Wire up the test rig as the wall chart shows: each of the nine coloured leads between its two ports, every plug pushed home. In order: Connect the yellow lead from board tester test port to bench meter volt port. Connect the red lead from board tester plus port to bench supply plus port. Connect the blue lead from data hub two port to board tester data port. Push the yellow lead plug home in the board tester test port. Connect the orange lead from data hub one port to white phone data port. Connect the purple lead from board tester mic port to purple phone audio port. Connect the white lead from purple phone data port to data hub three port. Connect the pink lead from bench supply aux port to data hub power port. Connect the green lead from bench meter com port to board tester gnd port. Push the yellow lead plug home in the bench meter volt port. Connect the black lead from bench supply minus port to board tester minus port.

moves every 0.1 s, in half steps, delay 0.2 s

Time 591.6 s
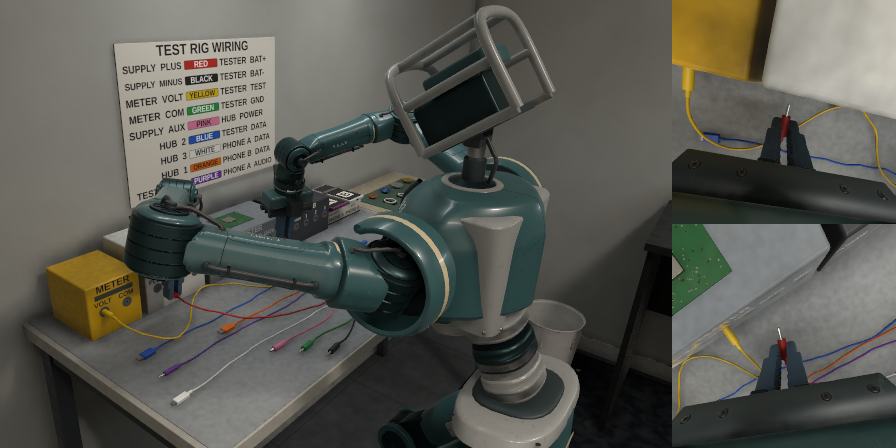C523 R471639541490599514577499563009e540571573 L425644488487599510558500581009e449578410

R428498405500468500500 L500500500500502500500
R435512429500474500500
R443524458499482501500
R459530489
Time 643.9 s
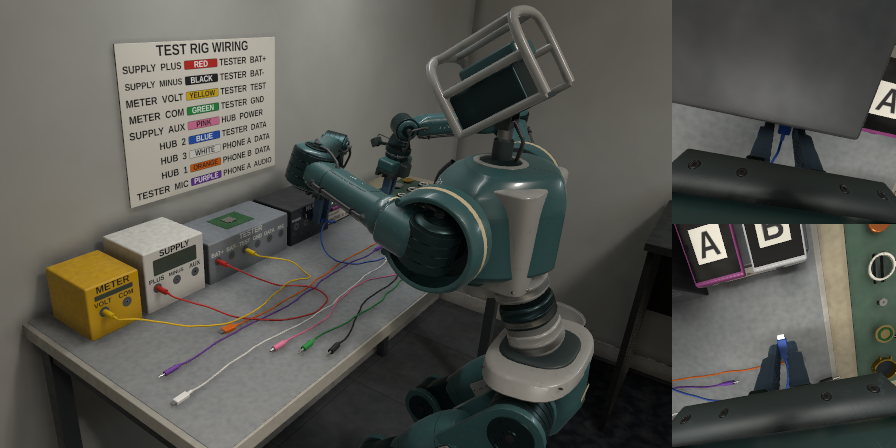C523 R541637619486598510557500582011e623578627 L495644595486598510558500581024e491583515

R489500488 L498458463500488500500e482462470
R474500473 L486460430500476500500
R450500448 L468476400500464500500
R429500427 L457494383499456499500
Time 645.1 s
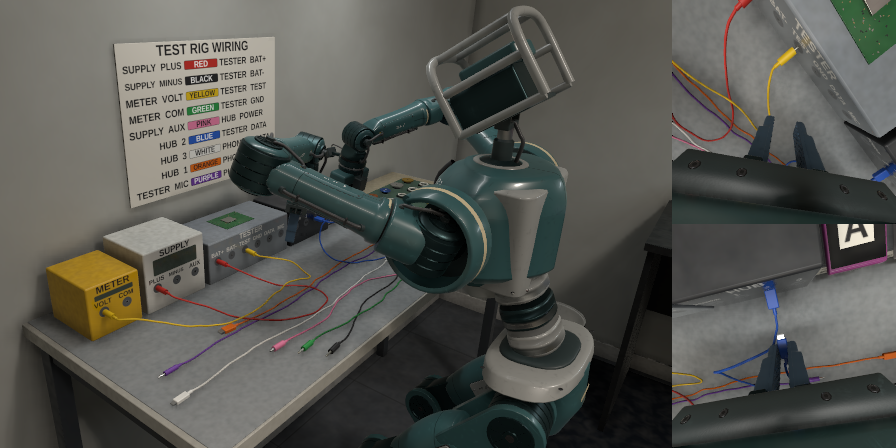C523 R504637582486598510557500582011e572567613 L476635538482598499489499599027e471570463

R413500409501502501500 L453502373499452499500
R414502414 L454502375497452500500
R423512435 L454502375497452500500
R436526462 L454502377500452500500e536532396
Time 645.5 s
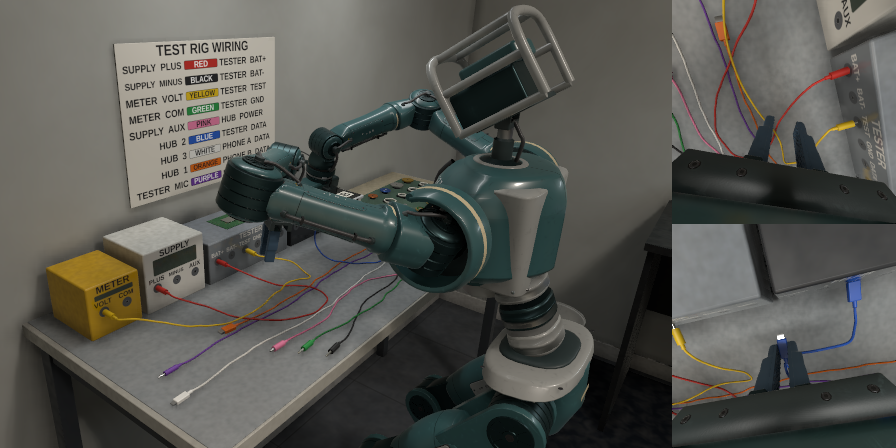C523 R485638561486598510558499581011e552570596 L466636511485599493454500589027e473574437

R455530491 L456504382500454500500
R473528509 L461510393497460500500
R488518511 L474522430497474500500
R496508507499500501500 L489530469497488500500
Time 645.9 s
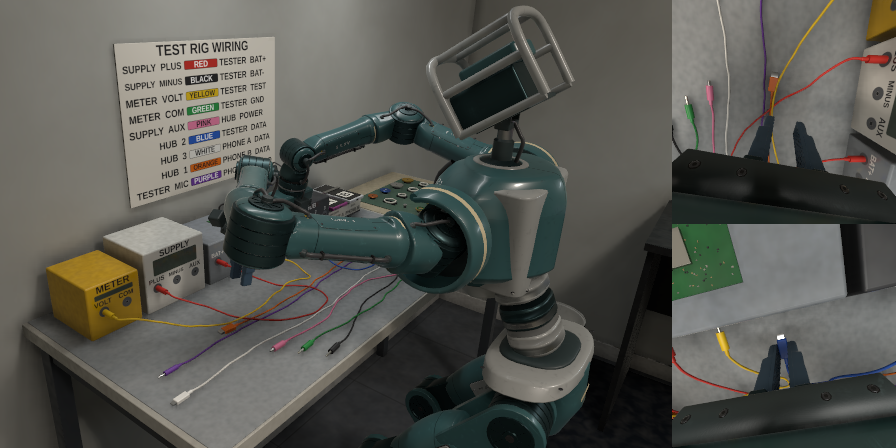C523 R473643554486598511558500581011e544576587 L457636485488599488427499568027e481582417

L496522490
hold
hold
hold
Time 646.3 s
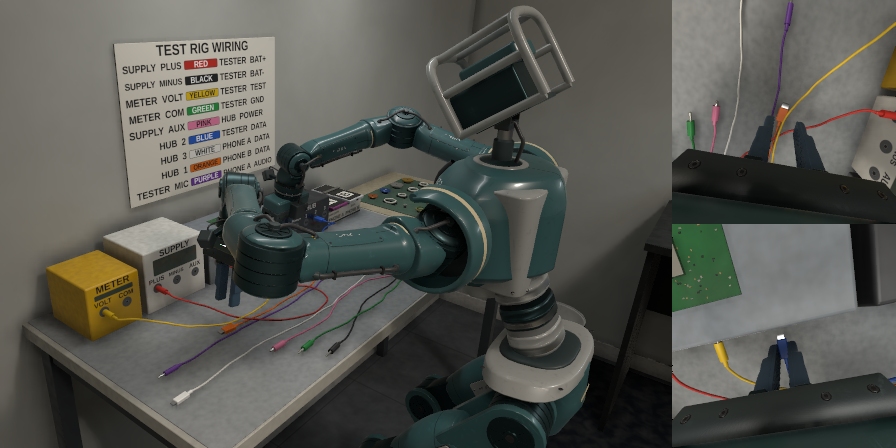C523 R472645555485598510558501581011e544577588 L455641478490598486421501561027e482585414

R494500506
R488500511501500499500
R487500510
R489500508
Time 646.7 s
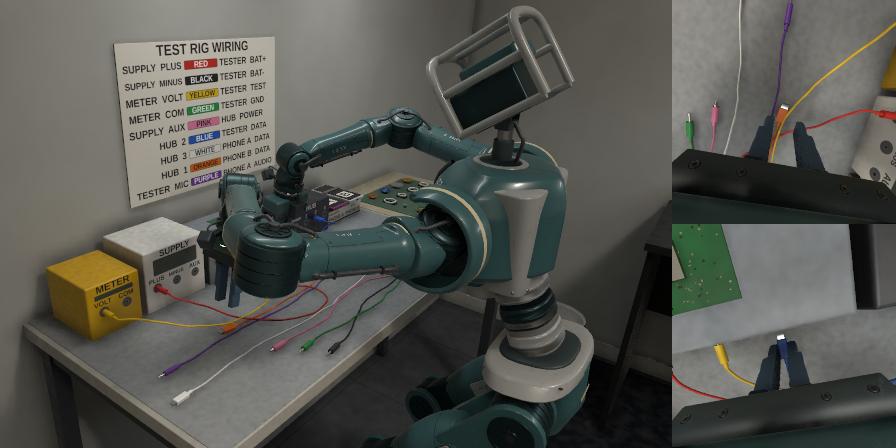C523 R471645556486598510558500581011e544577587 L455641478490598486421501561027e482585414

R487500510
R486500511
R486500511
hold
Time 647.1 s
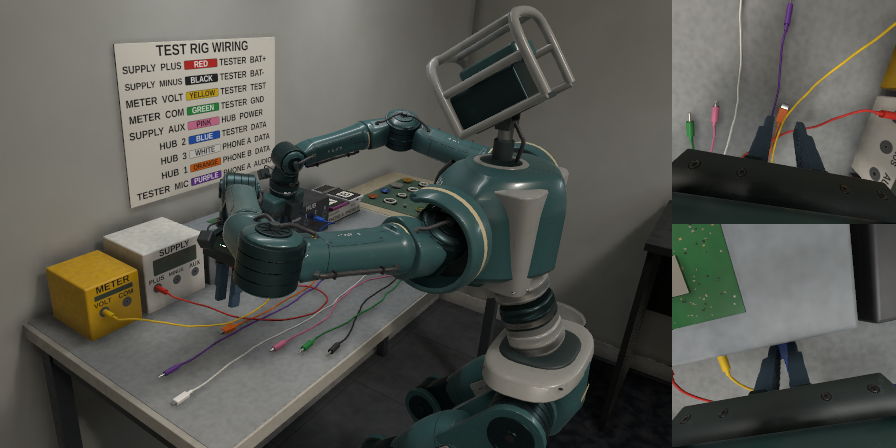C523 R470644557488599510558499582011e543578586 L455641478489598486421500561027e482585414

hold
R497500503
R507502496
hold
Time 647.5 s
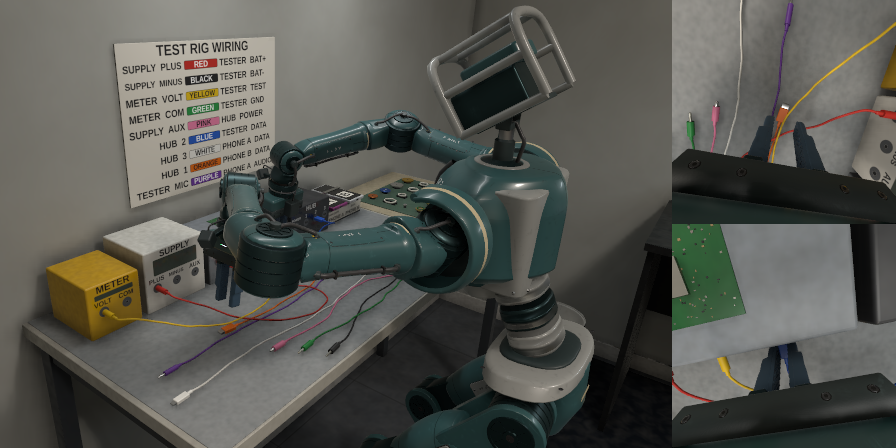C523 R470645557487599510558499582011e543578586 L455641478489598486421500561027e482585414

hold
R496500501
R493500504
R489498508
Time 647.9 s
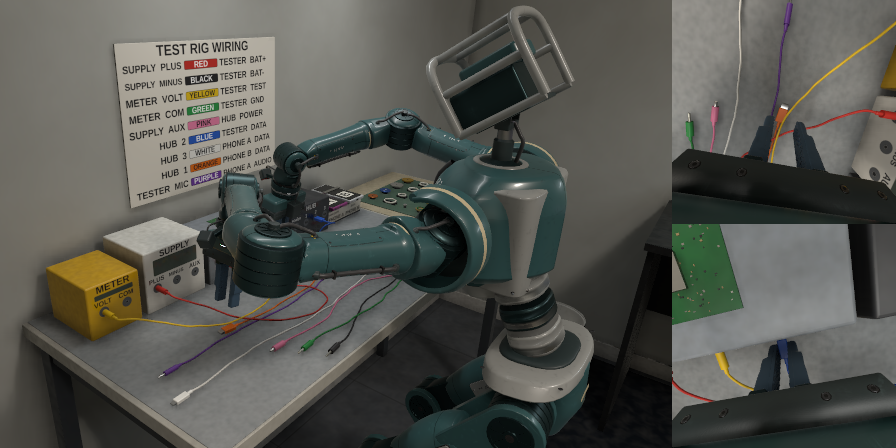C523 R470645557486598511558500581011e543578587 L454641478490598486421501561027e482585414

R484500512
hold
R486500511
hold
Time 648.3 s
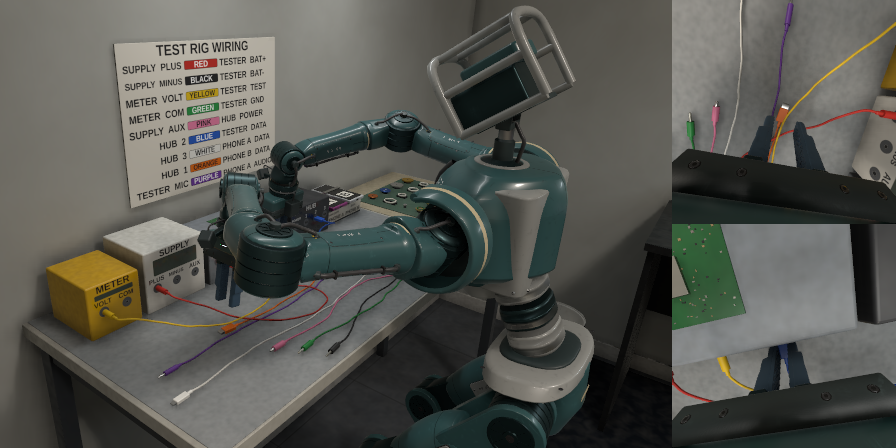C523 R469644558488599510558499582011e543579586 L455641478489598486421500561027e482585414

hold
R481500512
R478500515
R480500514
R483500511
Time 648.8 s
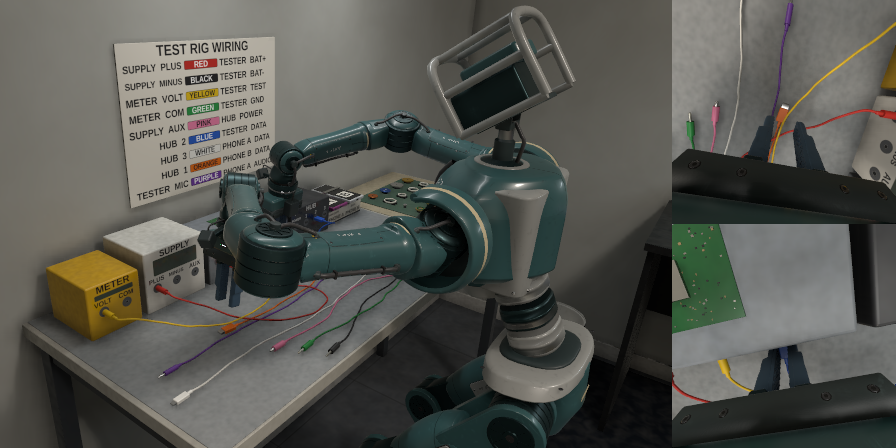C523 R469645558488599510558499581011e542579585 L455641478489598486421500561027e482585414

R491500505
R500500500e507486507
R501500499e507484504
Re501494501
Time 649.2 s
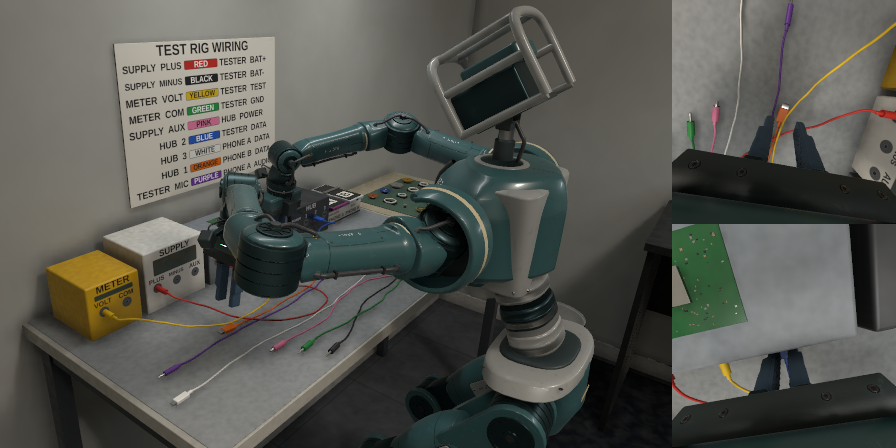C523 R469645558487599510558499581011e543578586 L455641478489598486421500561027e482585414

hold
hold
hold
hold
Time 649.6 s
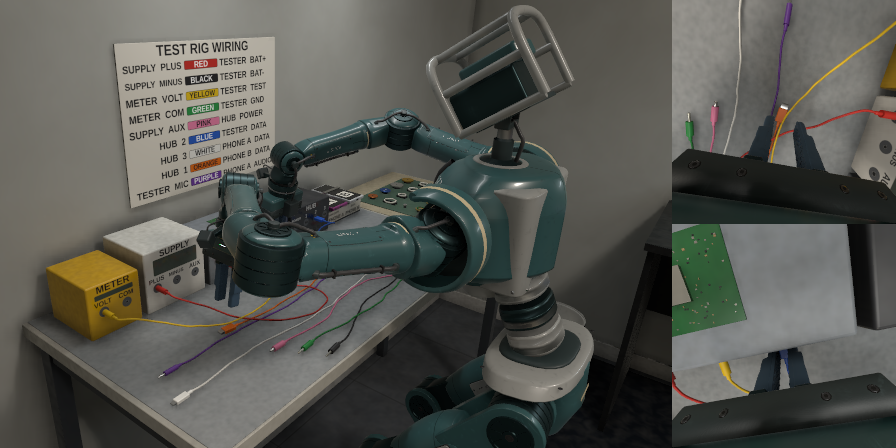C523 R469645558486598511558500581011e543577586 L454641478490598486421501561027e482585414

R501500499500500500510
R501500499500500500509
hold
hold
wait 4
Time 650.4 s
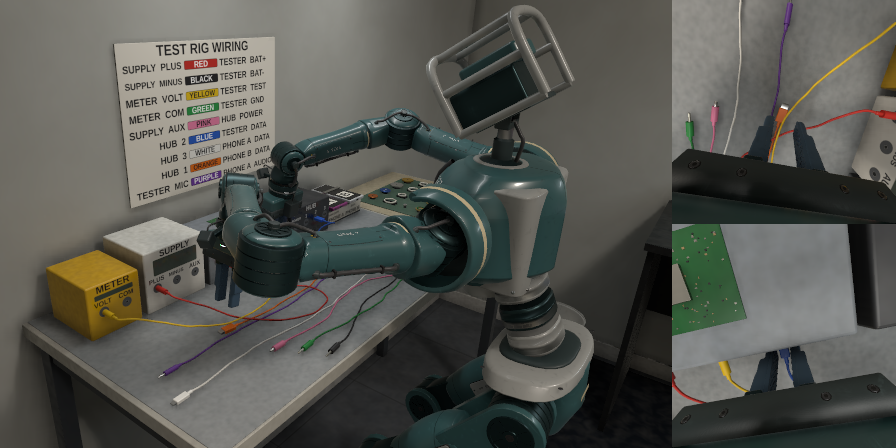C523 R469645558486598511558500581020e543577586 L455641478490598486421500561027e482585414

R501492499
R503478497
R500466483500500500497
R492460460
R479470437
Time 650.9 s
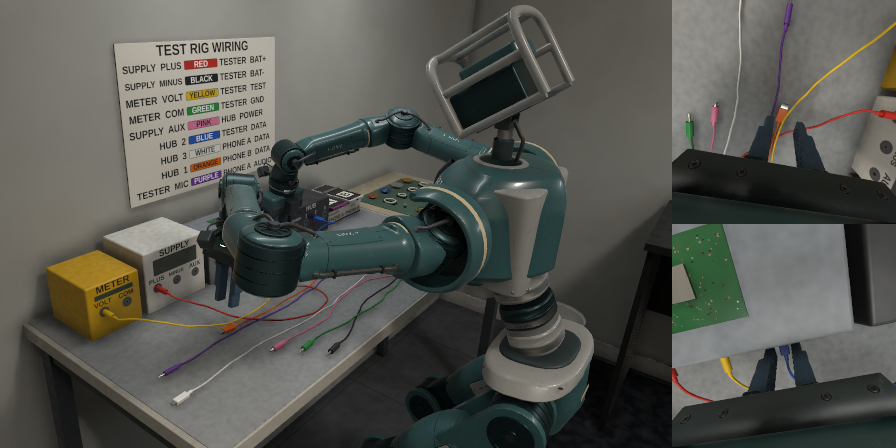C523 R469641558486598511558500581020e543575585 L454641478490598486421501561027e482585414

R465490420
R463504424
R471506447
R484502471
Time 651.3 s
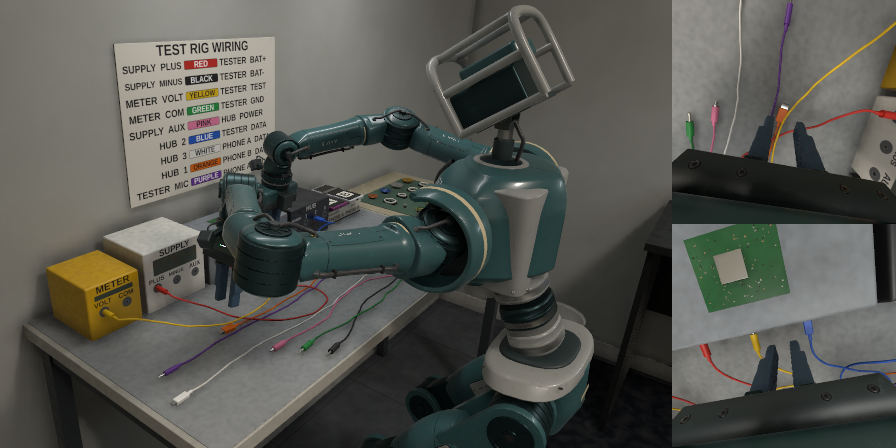C523 R464637543486598510558500581017e537577570 L454641478490598486421501561027e482585414

hold
R499500499
hold
hold
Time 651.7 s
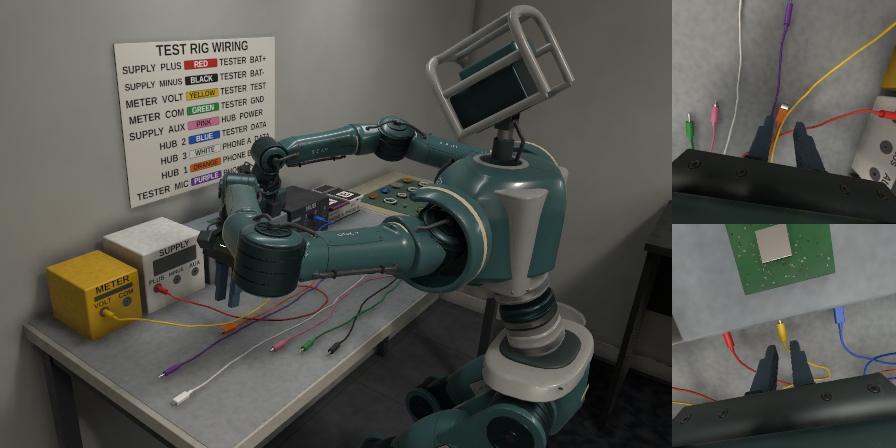C523 R461637538486598511558499581017e536579565 L454641478490598486421500561027e482585414

R491508505
R486518511
R486526511
R487528510497500500500
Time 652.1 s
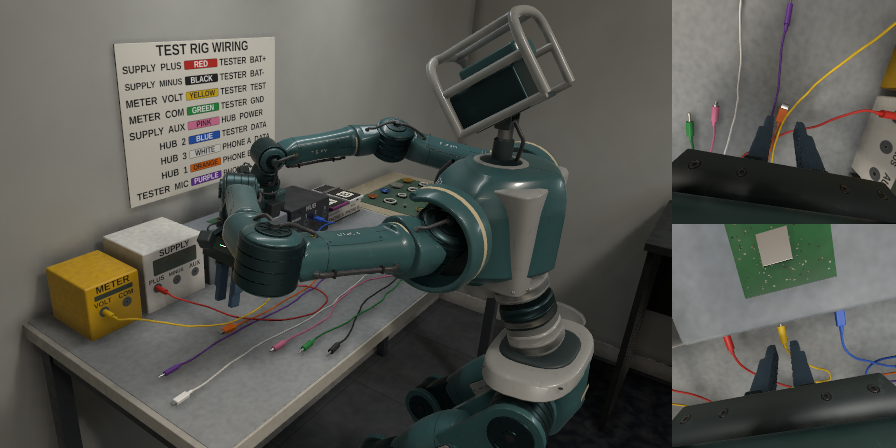C523 R459639539486598511558500581017e535580564 L455641478490598486421500561027e482585414

R491526505e496526501
R499522501500500500500
R500512500
R500504500
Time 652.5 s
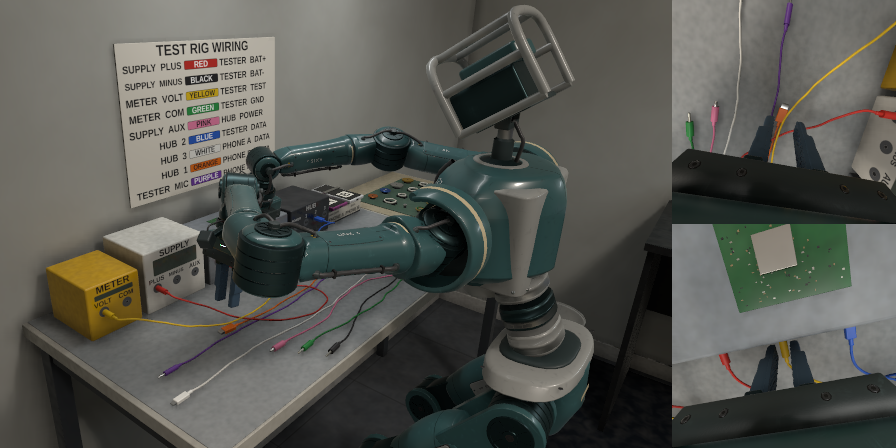C523 R458645540486599510558500581017e535585564 L454641478490598486421501561027e482585414

hold
R500500500500500500483
hold
hold
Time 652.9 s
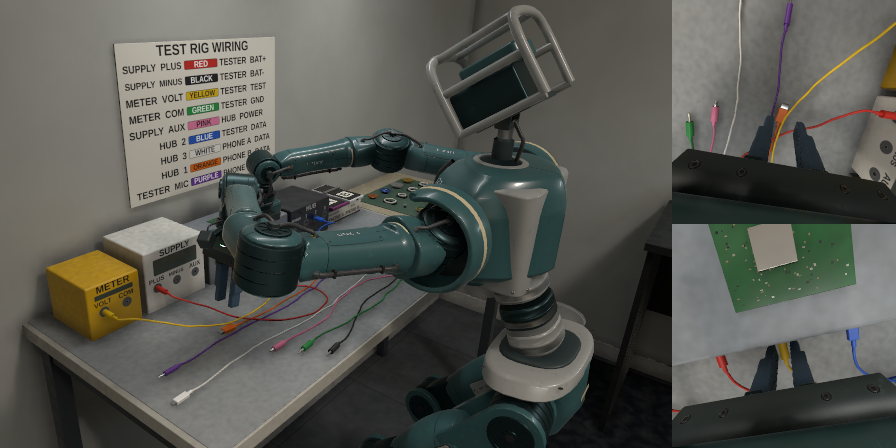C523 R458645540486599510558500581013e535585564 L454641478490598486421500561027e482585414

hold
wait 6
R493498501500498500500e500538503
R491500505e497552503
R493500507e497532503
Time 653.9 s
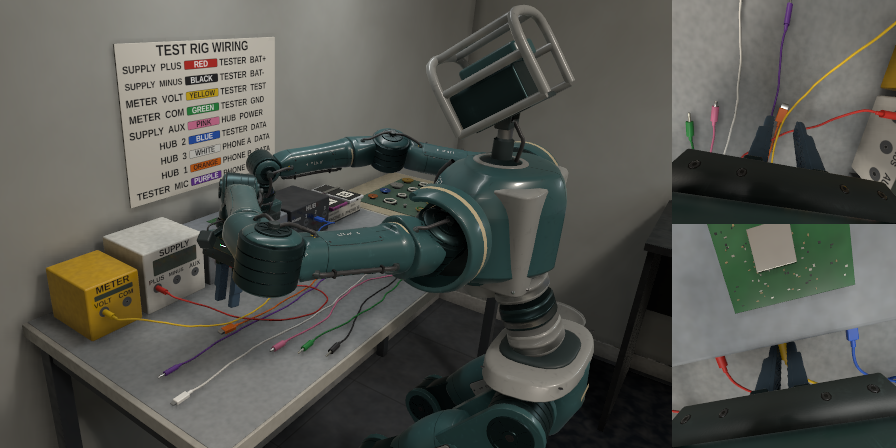C523 R458645541486599510558500581009e534588564 L455641478490598486421500561027e482585414

R493500507500500503500e497508503
hold
hold
hold
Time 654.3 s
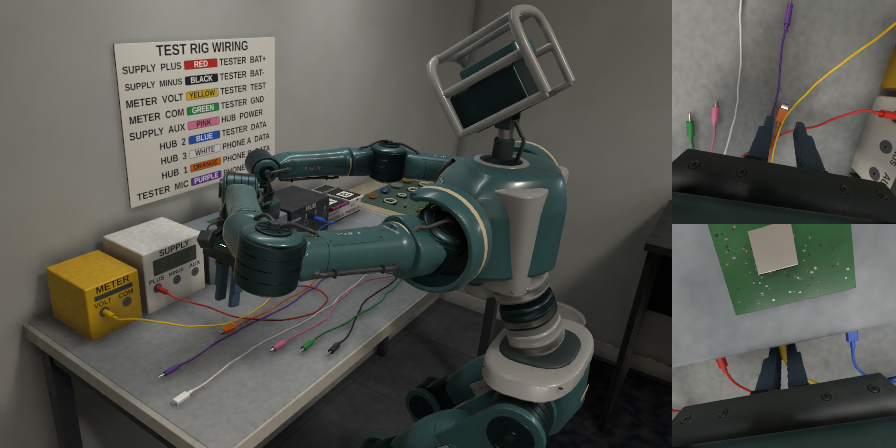C523 R457645541487599509558500581009e534592564 L455641478489598486421500561027e482584414

B501501501
R497500511 L503500506 B501503501
R500500514 L507502510 B500506500
R502500520 L510502516 B500509500
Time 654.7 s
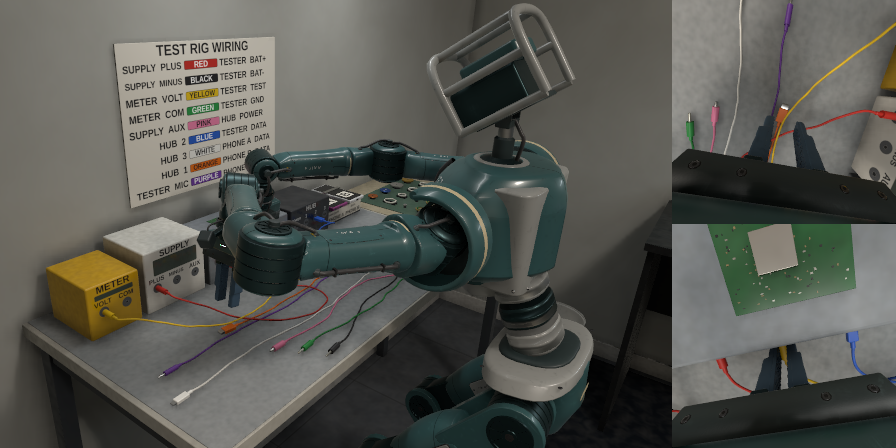C523 R457645541487599509558500581009e533592565 L454641478489598486421500561027e481584414

R507500524 L512500519 B500512500
R508500526 L514500520 B500513500
R507500524 L512502519 B500512500
R504500521 L511502517 B500511500
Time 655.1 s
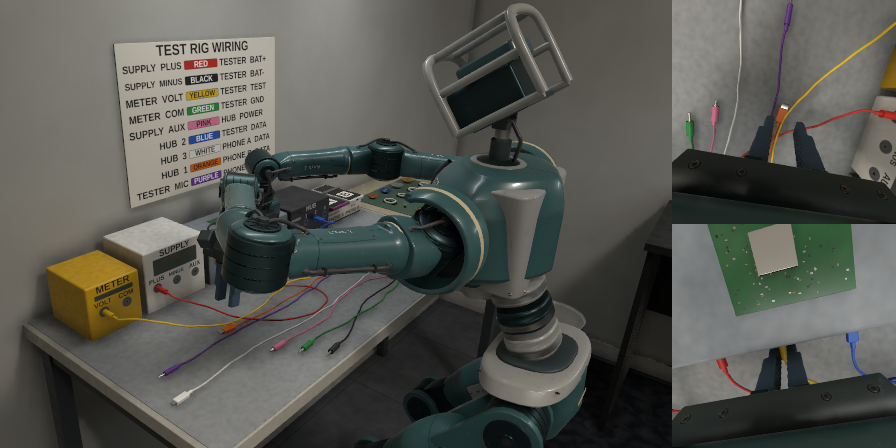C523 R457645541487599509558500581009e532592568 L454641478489598486421500561027e477583413

R503500517 L508500514 B500508500
R497500511 L505500509 B500505500
hold
R493500504
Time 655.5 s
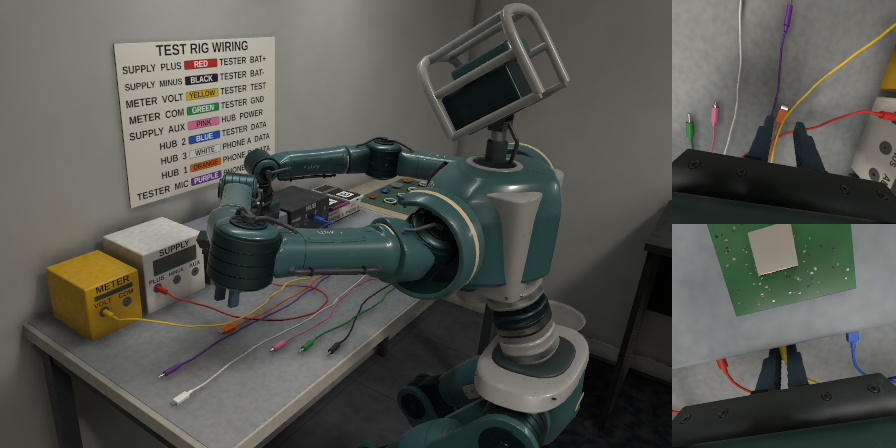C523 R457645541487599510558500581009e531592569 L454641478489598486421500561027e474582412

hold
hold
R491500505501500501500
R486500511
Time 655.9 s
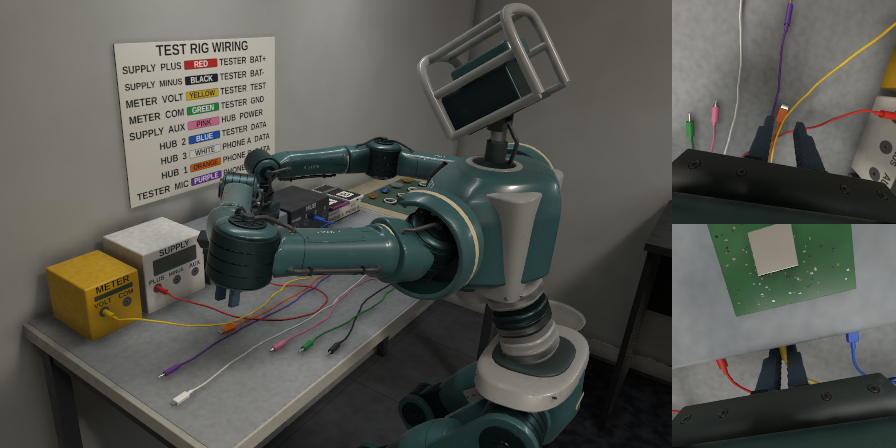C523 R457645541487599509558500581009e531592570 L454641478489598486421500561027e474582412

R478500515501500504500
R474502519
R477502517
R481502512
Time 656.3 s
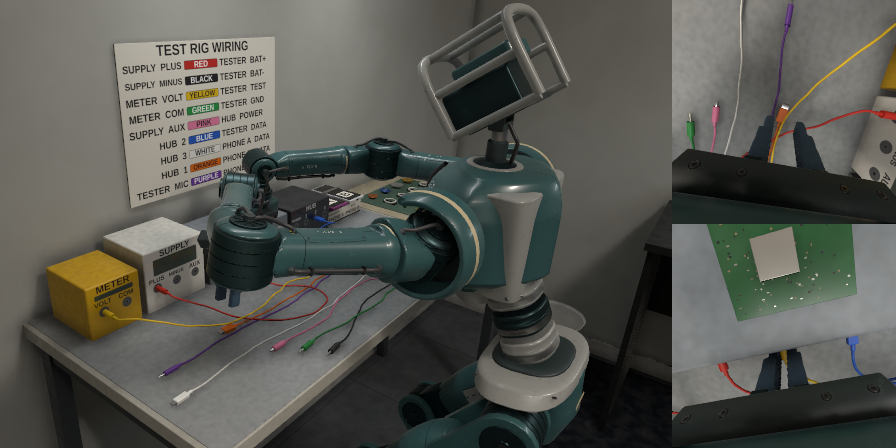C523 R456645542489599509558499581009e531592568 L455641478489598486421500561027e474582412

R490502507
R496502501
R497502500
hold
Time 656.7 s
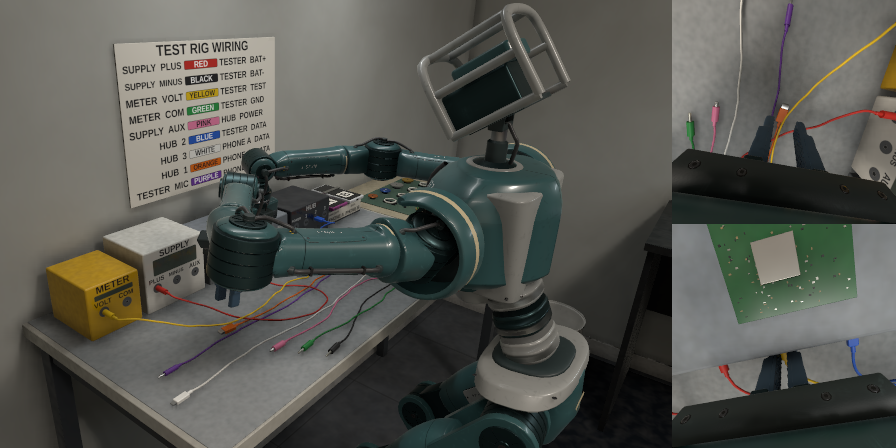C523 R456645542487599509558500581009e531592569 L454641478489598486421500561027e473582412

hold
R500500500
hold
hold
hold
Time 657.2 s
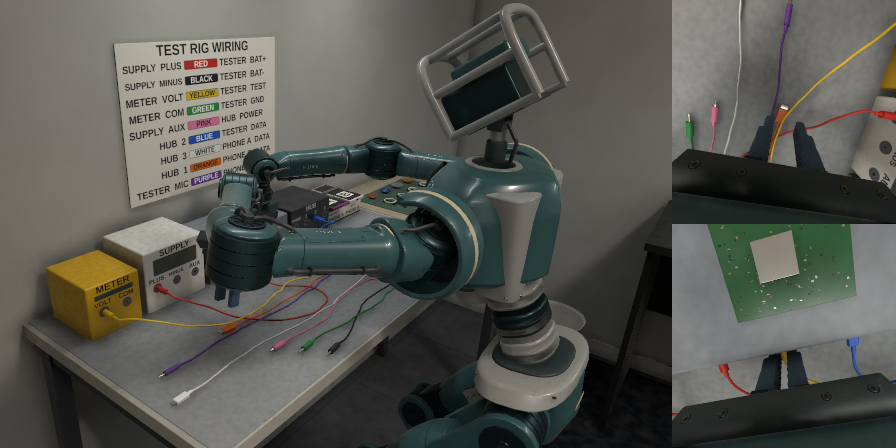C523 R456645542486599510558500581009e531592570 L454641478489598486421500561027e473582412

R494500503
R490500507
R484500510
R481500512
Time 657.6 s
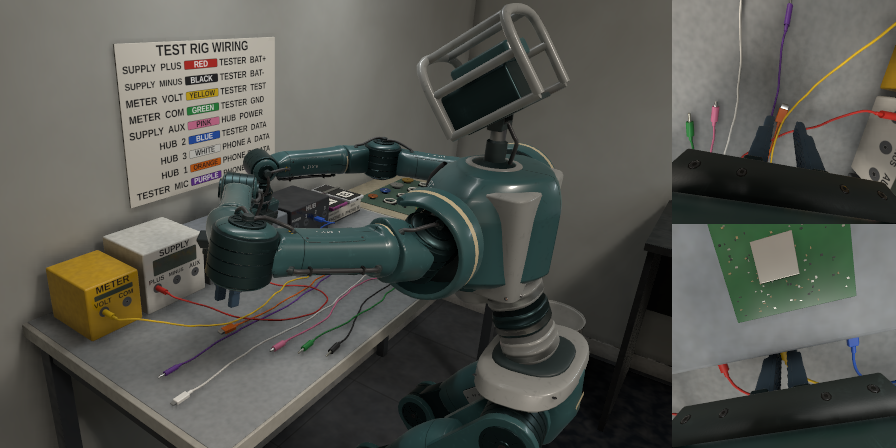C523 R456645542487599509558500581009e531592569 L455641478489598486421500561027e474582412

hold
hold
R490502507
R496502501
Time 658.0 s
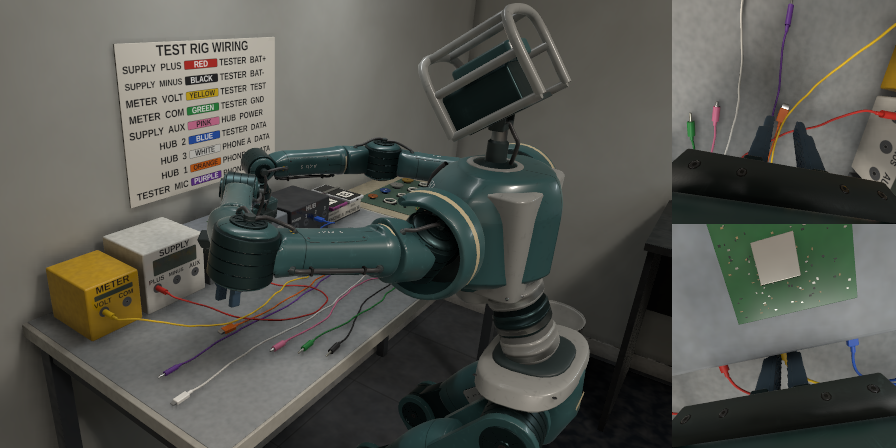C523 R456645542489599509558499581009e531592567 L455641478489598486421500561027e474582412

R499502501
hold
R497500500501500501500
hold
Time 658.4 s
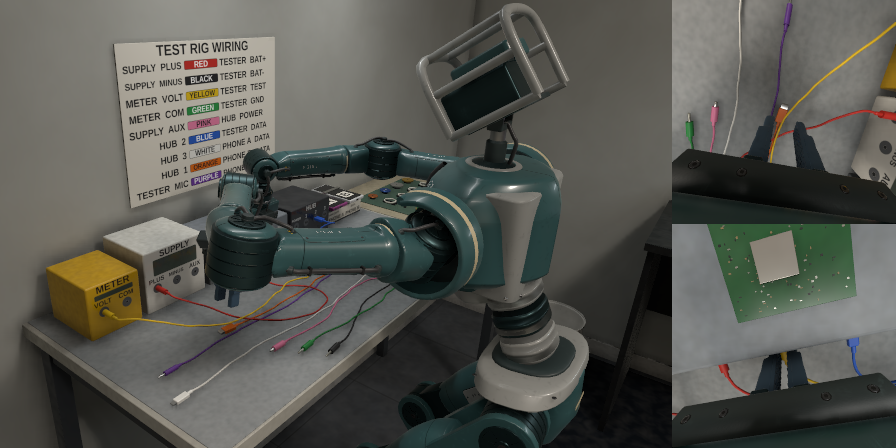C523 R456645542486599510558500581009e531592569 L454641478489598486421500561027e473582412

hold
R500500500
hold
hold
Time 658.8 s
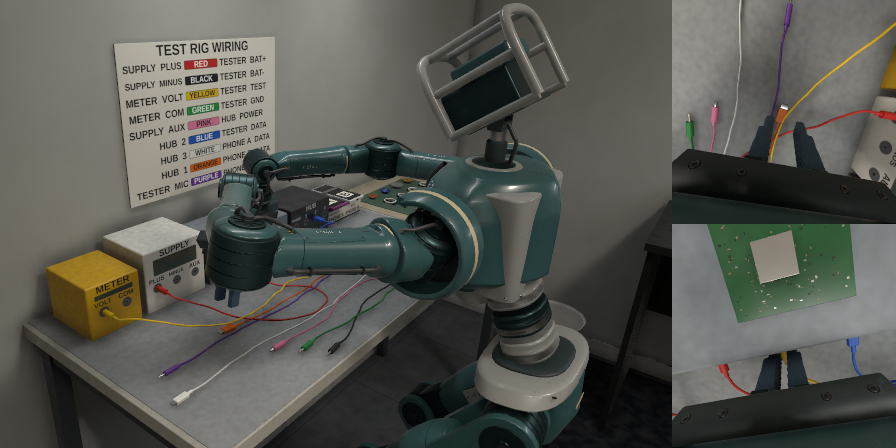C523 R456645542486599510558500581009e531592569 L454641478489598486421500561027e473582412

hold
hold
R501500499
hold
R504500499
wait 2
R503500497500500500510 L493508490501498499473
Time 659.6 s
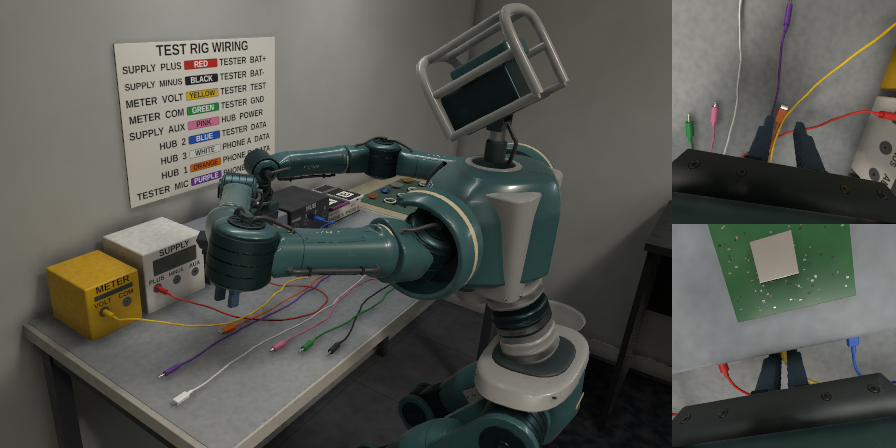C523 R456645542486598510558500581009e531592570 L454641478490598486421500561027e473582412

R503498497500500500509 L485518478506496497500
R506486497 L475530466509494495500
R510472499500502500505 L470540460509494495500
R527462508500508500500 L477544470507496496500
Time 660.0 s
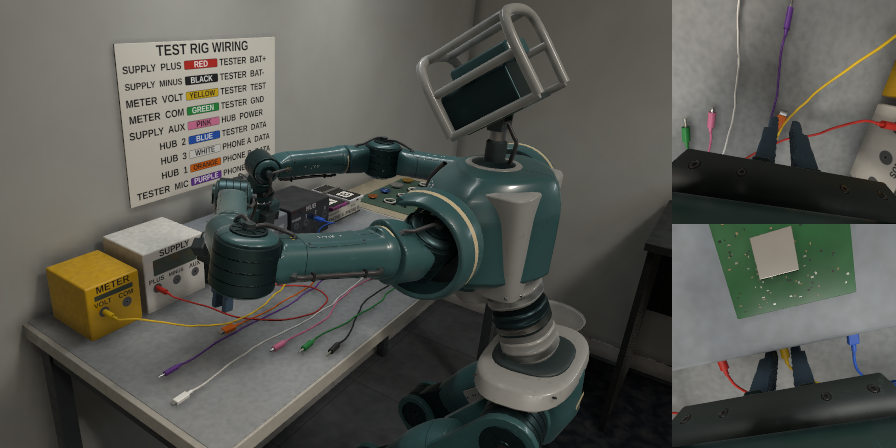C523 R457644541485598510558500581018e532591570 L451645474492599489419500559007e476585408

R546458522501518499500 L489542486506498497500
R568472545500530500500 L497536497504500496500
R585490562499540499500 L499530501503500497500
R592500572499544499500 L490518510
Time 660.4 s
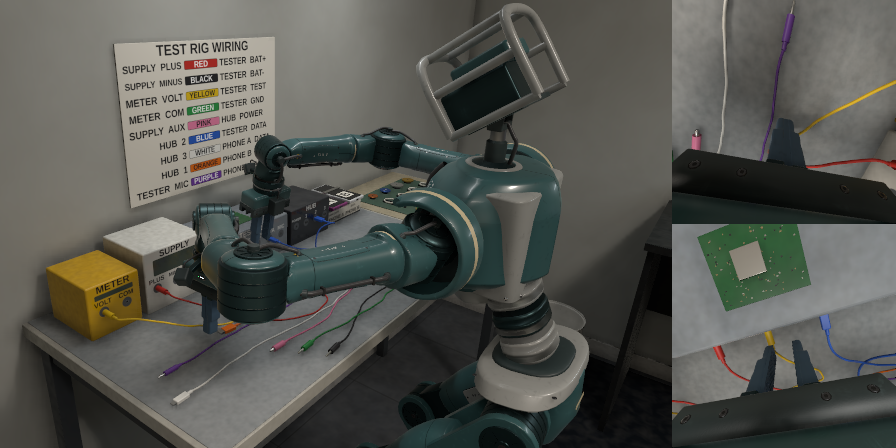C523 R466636546486598512568500573023e536587581 L448654470496600493418500558000e478589404

R593500574499546499500 L481506518503500500500
R595502575500546497500 L475500526
R593502574500546497500 L475498532501500499500
R595502573499546499500 L488500539501500499500
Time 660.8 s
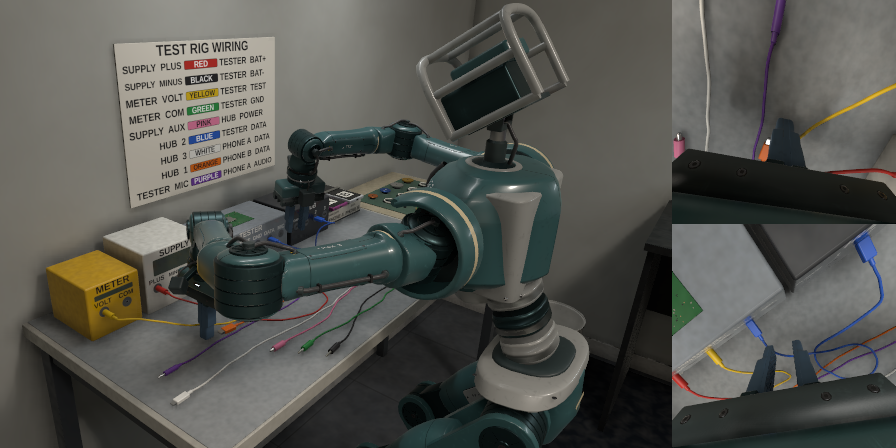C523 R486636562491598515588501547023e550587600 L445656473496600495418500558000e475588408

R595500573500546500500 L502500545503500497500e480486536
R595500573501544499500 L517498547e482484534
R595502573500544497500 L526498547e484488532
R595502573499546499500 L534500547e485490531
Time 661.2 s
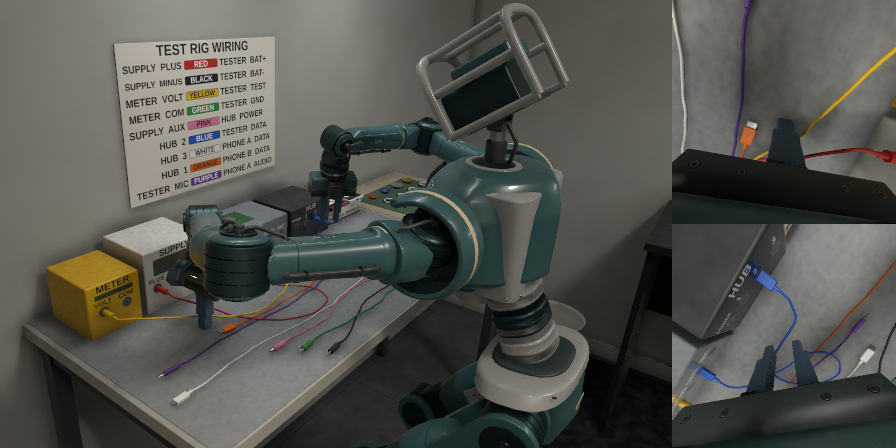C523 R506636577496598518599501515023e568587613 L444656483498600496418501558000e471586416

R595502573499546499500 L537500547e485492534
R593500571499546499500 L539500546501500499500e487492532
R593500571499546499500 L537500545e488490531
R593502571501546499500 L535500539e489490532
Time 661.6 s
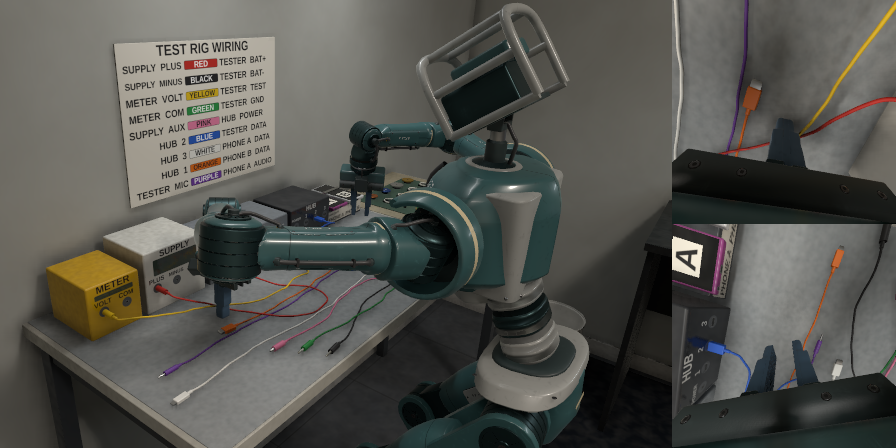C523 R527636593503599517598501481023e590588622 L452656493498600497418500558000e468584423

R592502570501544499500 L526498530
R585506565499540499500 L513488510499500501500
R574512557499536499500 L499472490496500504527
R546522533501522499500 L491456473493502507500
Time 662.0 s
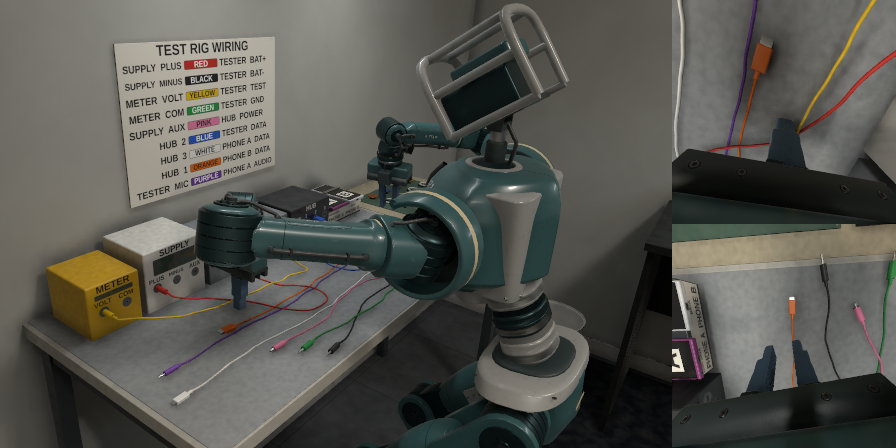C523 R546637608508599515587500450023e613591623 L457655499498600496418500558000e466582428

R517526512501508499500 L488446456490504507500
R501518501 L491452433490508507500
R500506500500500500500 L497464419490512507500
R500500500 L500476431491512505500
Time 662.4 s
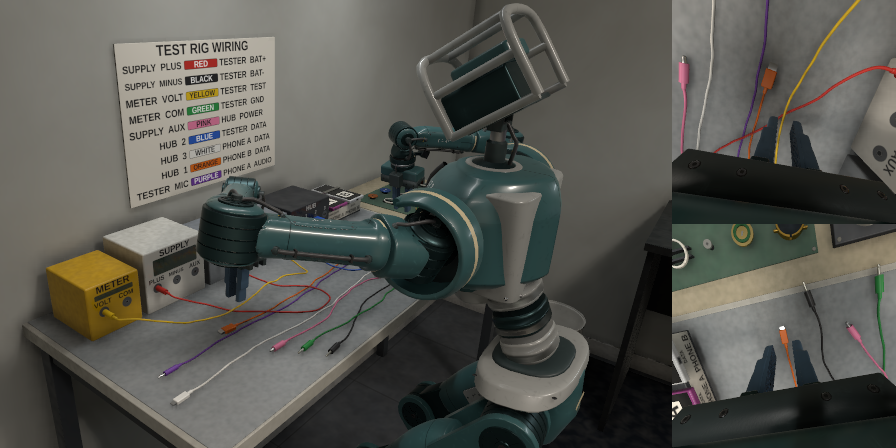C523 R552641612510598514581500442023e620593622 L456645489492599491420500560027e469580421

L498486455494508503500
L499494479
hold
L500500500499500501500
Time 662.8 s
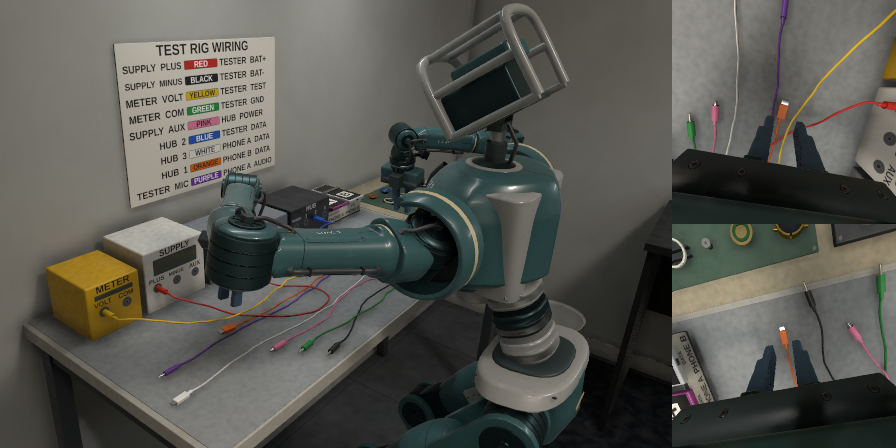C523 R552641613510598514581500442023e620593622 L455641479489599487424500565027e474582412

hold
hold
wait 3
L501500501
hold
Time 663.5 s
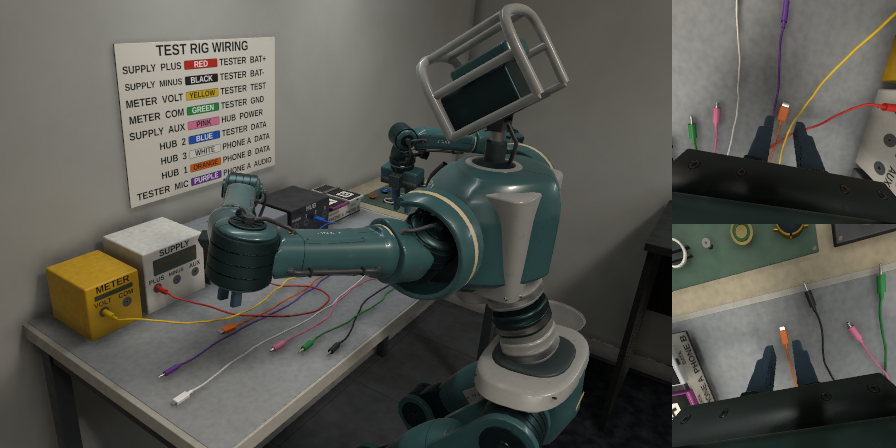C523 R552641612510598514581500442023e620593622 L455641479489598487424500565027e474582412

hold
hold
R500512500 L496514496500502500473
R500526500 L489526491500504500500
R501542501 L485534484
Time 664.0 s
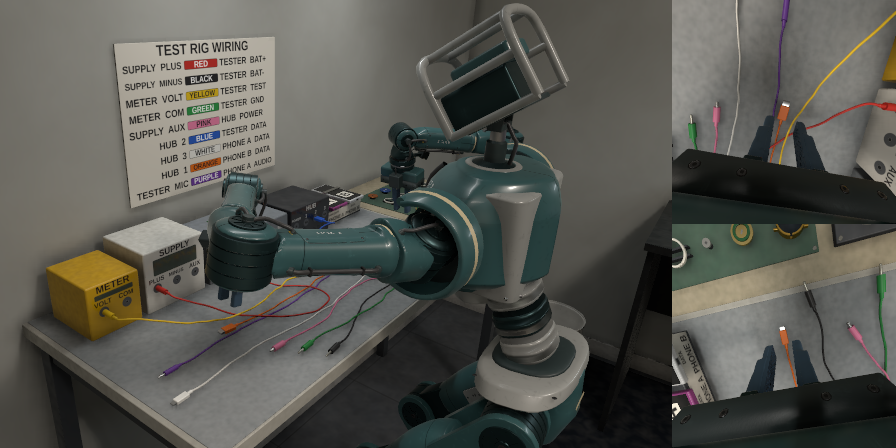C523 R552641613510598514581500442023e620593622 L456641479488598487424500565026e474582412

R500552503 L483538480500502500500e507510485
R501548501 L483538477
R500538500 L483536477
R500530500 L485534478
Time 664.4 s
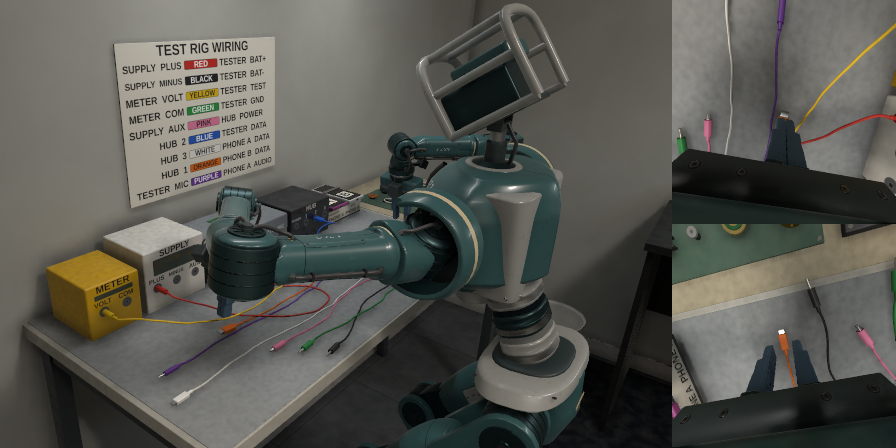C523 R553651613510598514581500442023e620596622 L452649475489598487426500567000e475585409

R499524501 L489528483500500500527
R499514501 L493516490
L497506500
L499504504
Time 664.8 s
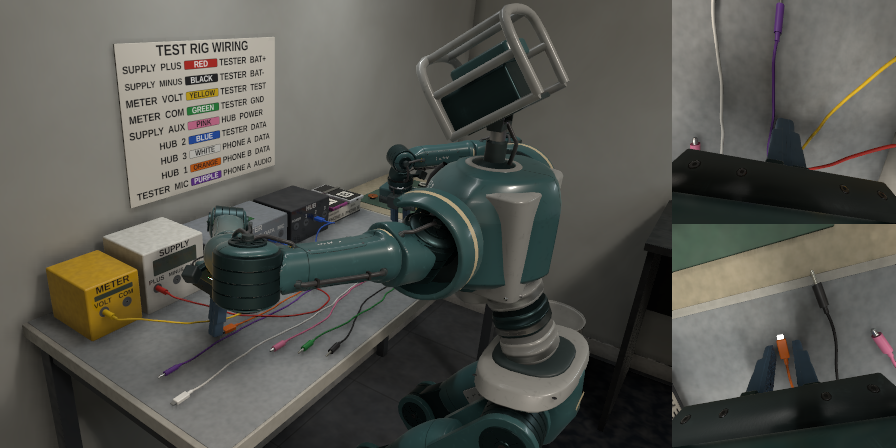C523 R553656613510598514581500442023e620597622 L450655471489599487426500567007e476587407

L501504504
L510506510
L518506519
R500508500 L522504526
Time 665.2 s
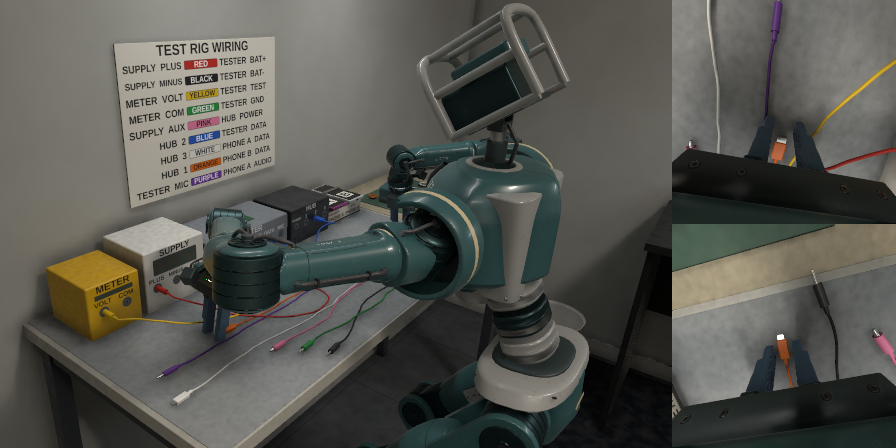C523 R553656613510598514581500442023e620597622 L450655472488598487426500567027e475587408

L524506527
L524508524
L519508520
L512510513
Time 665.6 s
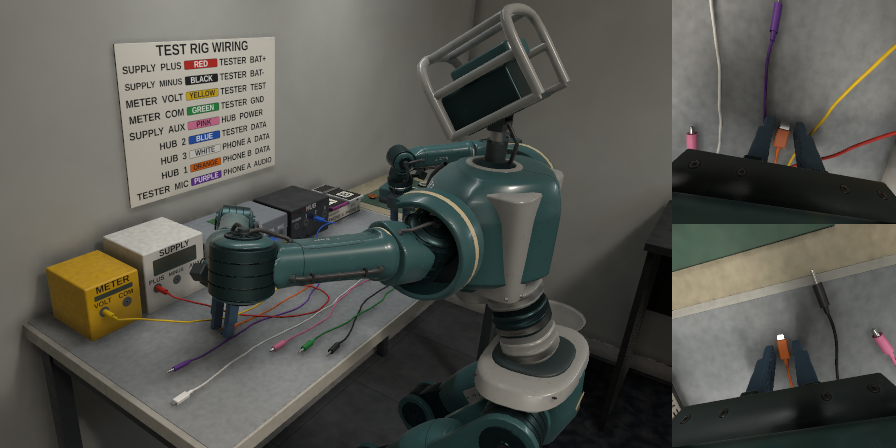C523 R553656613510598514581500442023e620597622 L453655476488598486426500567027e473586412

hold
hold
hold
L503504503
